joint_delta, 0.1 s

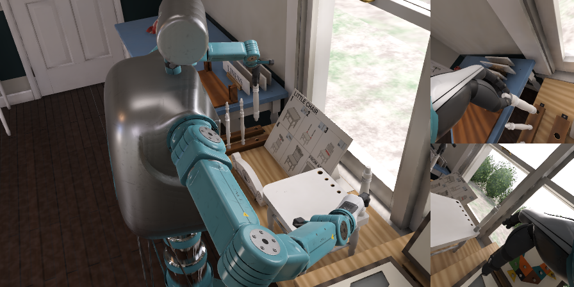R joints 58 91 -85 123 47 -2 25, 416 -300 363, 34 25 -91, 73 54 42, 96, tips 15 -12 123, 21 106 124, 4 106 125. L joints 41 65 -43 68 36 -67 77, 474 642 281, 0 0 -100, -35 -94 0, 7, tips 15 -35 124, 24 -58 125, 6 -57 125. Torso joints 380. Base. Camera -71 -994 1216, 16 79 -59, 97 -25 -7

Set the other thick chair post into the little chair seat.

L512549520603530437483493t501483494i498509497m499509496 B500500500
